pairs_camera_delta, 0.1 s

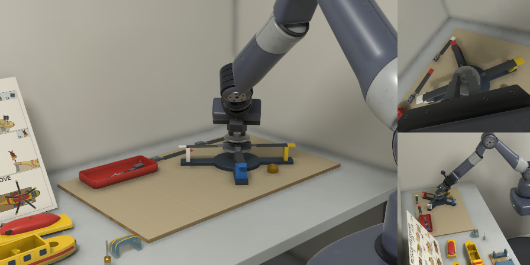R 96 -5 1432, 7 46 89, 100 3 -9, 18. Base. Camera 533, -1 -95 -31

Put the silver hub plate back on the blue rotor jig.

position x=+0 y=+5 z=+1 rotation rx=+0.0 ry=+0.0 rz=+0.0 grip=-18 | base forward=+0 left=+0 turn_left=+0.0
